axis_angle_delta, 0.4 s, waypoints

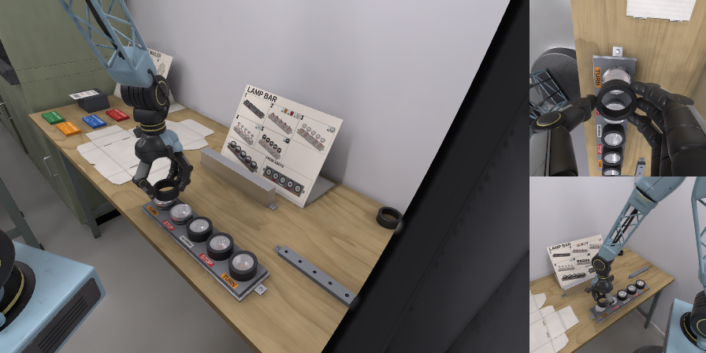R 527 -15 956, 2 -1 -100, 90 -43 3, 63, tips 0 -46 175, 30 28 178, 0 41 178, -30 27 177. Camera -55 -470 1487, 79 22 -58, 30 -95 4

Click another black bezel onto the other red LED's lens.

position: -2.7 -5.5 -0.8; rotation: -0.74 0.54 0.40 0.3; gripper: 4.9; thumb: 0.0 2.3 -0.5; index: 0.0 -1.2 -0.3; middle: 0.0 -1.3 -0.2; ring: 0.0 -1.2 -0.4
